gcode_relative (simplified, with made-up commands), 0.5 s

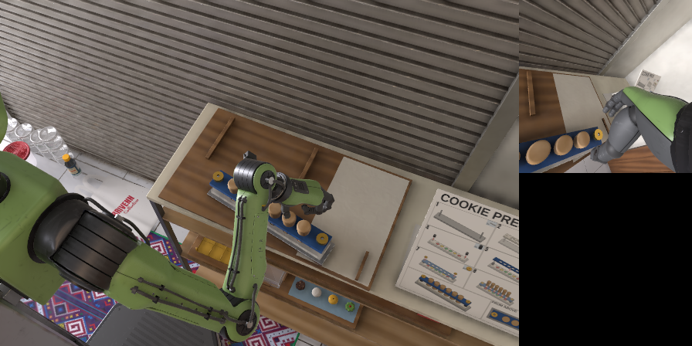R 446 -355 194, -5 -9 -100, 69 -72 3, 70, tips 15 4 124, 23 89 125, 7 89 125, -10 40 66. Base. Camera -34 -568 1210, 43 30 -85, 51 -86 -4

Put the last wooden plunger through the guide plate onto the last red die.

M2
